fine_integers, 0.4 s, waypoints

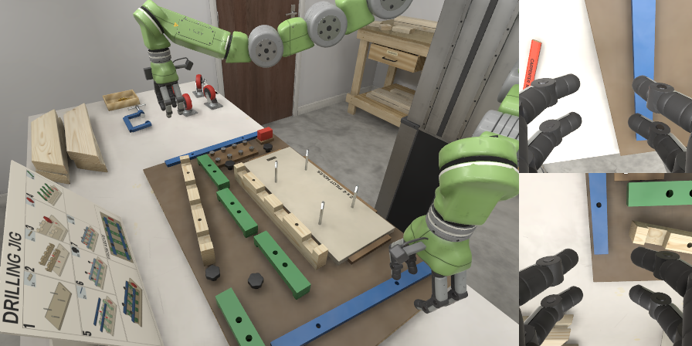R 626 -485 1080, 0 0 -100, 0 100 0, 42, tips 18 -29 146, 18 29 147, -18 29 147, -18 -29 147. L 443 290 1002, -1 1 -100, -22 -97 -1, 42, tips 18 29 147, 18 -29 146, -18 -29 146, -18 29 146. Base. Camera 828 401 1481, -40 -68 -61, -86 52 -1
62589,-48463,107951,1,-31397,-13,4208,1842,-2931,14621,1842,2877,14656,-1842,2877,14656,-1842,-2875,14656,44315,29018,100172,-31124,3506,100,4183,1842,2905,14657,1842,-2877,14638,-1842,-2877,14637,-1842,2876,14638,0,0,0

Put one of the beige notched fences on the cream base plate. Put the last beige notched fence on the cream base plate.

62588,-48505,107934,2,-31411,-33,4222,1842,-2930,14626,1842,2911,14663,-1842,2911,14663,-1842,-2910,14663,46963,14111,99048,-29282,11294,38,4175,1842,2883,14652,1842,-2884,14613,-1842,-2884,14613,-1842,2885,14614,-12,-8,0
